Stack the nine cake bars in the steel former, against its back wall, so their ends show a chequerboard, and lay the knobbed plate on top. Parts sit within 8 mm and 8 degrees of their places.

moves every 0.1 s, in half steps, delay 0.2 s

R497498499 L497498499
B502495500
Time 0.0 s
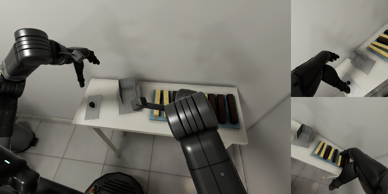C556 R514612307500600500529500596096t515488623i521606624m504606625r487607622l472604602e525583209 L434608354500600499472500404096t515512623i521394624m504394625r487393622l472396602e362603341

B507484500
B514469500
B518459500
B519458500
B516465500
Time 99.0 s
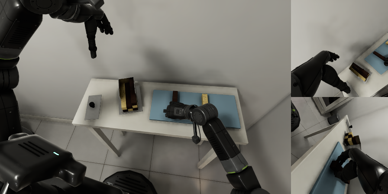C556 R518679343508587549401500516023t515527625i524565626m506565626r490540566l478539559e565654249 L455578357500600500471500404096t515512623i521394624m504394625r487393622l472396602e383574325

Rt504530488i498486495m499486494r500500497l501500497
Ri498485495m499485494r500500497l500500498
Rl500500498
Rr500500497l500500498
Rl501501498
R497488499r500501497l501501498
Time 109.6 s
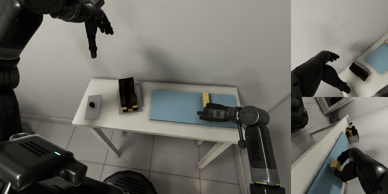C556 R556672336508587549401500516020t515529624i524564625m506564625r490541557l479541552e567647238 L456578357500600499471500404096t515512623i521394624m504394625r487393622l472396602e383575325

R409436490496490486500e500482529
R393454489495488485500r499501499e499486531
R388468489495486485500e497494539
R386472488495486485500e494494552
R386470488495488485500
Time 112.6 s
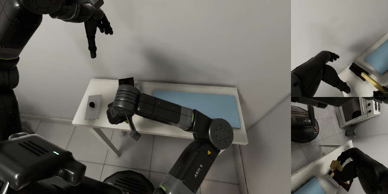C556 R465648326526586544408535485020t515529624i524564625m506564625r490542556l478542551e540630298 L455578357500600499471500404096t515512623i521394624m504394625r487393622l472396602e384574325

R497518499
R497528499497500499500
R499528498
R499526498
R498522501500498500500
R496516502500496500500
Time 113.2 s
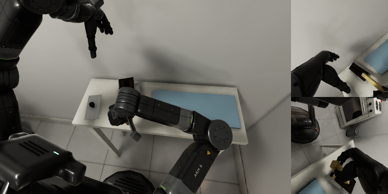C556 R464653326526587542408535484020t515529624i524564625m506564625r490542556l478542551e541634298 L455578357500600499471500404096t515512623i521394624m504394625r487393622l472396602e384575325

R496512502501494502500
R497508504500492504500
R500504504500494509500
R501500506498498519500
R503500505497504530500
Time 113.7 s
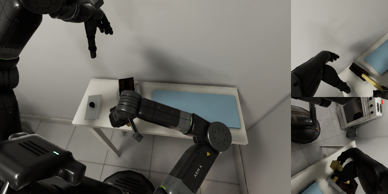C556 R464658327522587543408534480020t515529624i524564625m506564625r490542556l478542551e542638296 L455578357500600499471500404096t515512623i521394624m504394625r487393622l472396602e384574325

R506504508497506535500
R507510510498508532500
R504520514501506526500
R501528515508506521500
R499534516512506516500
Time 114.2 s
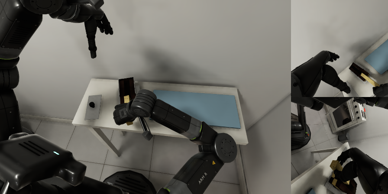C556 R464659329503591541402511483020t516529624i524564625m506564625r490542556l478542551e547647289 L455578357500600499471500404096t515512623i521394624m504394625r487393622l472396602e384575325

R499532516514504511500
R498522514510502506500
R498512510505500502500
R498504505503500501500
hold
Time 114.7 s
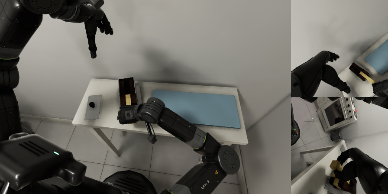C556 R464667334493588548401499487020t516529624i524564625m506564625r490542556l478542551e550657282 L455578357500600500471500404096t515512623i521394624m504394625r487393622l472396602e384574325

hold
hold
R494498520
R492500544502500499500
R491502555
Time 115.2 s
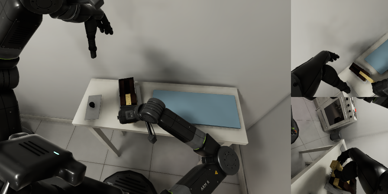C556 R464668335493587549401499487020t516529624i524564625m506564625r490542556l478542551e550657282 L455578357500600499471500404096t515512623i521394624m504394625r487393622l472396602e384574325

R492502553504500500500
R493500541
R495500527t503523492i498489496m499490496
R497498512t501508498i499496499m500496499
R498498505t500499500i500501500m500501500
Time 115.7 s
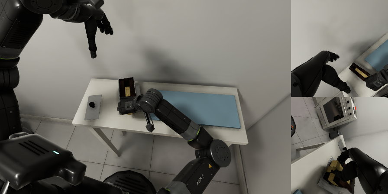C556 R462668347493586550401500486020t516529624i524564625m506564625r490542556l478542551e546658288 L455578357500600499471500404096t515512623i521394624m504394625r487393622l472396602e384575325

R497498499t500499500m500501500
R498498496t500499500i500502500m500502500
R499498489t500498500i500502500m500502500
R501498484t500497500i500503500m500503500
R502500468r500500501
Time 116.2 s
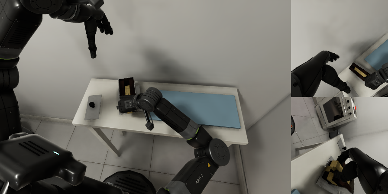C556 R462668348493586550401500486026t516526624i524566625m506566625r490542556l478542551e545658289 L455578357500600500471500404096t515512623i521394624m504394625r487393622l472396602e384574325

R505500455497502499500r500498503l500498504
R505500451i500501500m500501500r500498506l500499503
R506498457r500499504l501498503
R511498472l501498503
R517498490r500500502l501499503
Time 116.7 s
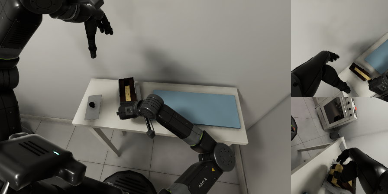C556 R464669339494587550401500487031t515523624i524569625m506569625r490540561l478540555e548658284 L455578357500600499471500404096t515512623i521394624m504394625r487393622l472396602e384574325

R521500501
R520498510r500500502l501500502
R511498523r500500502l500500502
R500498538r500500502e491492518
R493498545r500500502
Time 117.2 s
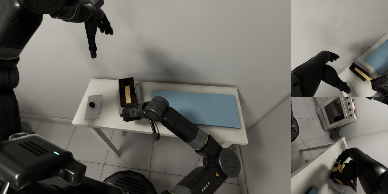C556 R468669338493587549401500487031t515523624i524569625m506569625r490540564l479538558e551658280 L455578357500600499471500404096t515512623i521394624m504394625r487393622l472396602e384575325

R493496545
R494498534
R497498521
R496498511
hold
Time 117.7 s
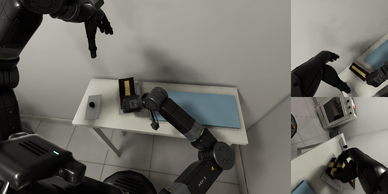C556 R467669349493587549401500487031t515523624i524569625m506569625r490540566l478539559e547657286 L455578357500600499471500404096t515512623i521394624m504394625r487393622l472396602e384574325

hold
hold
R496498495
R495498494
R500498496
R506498499
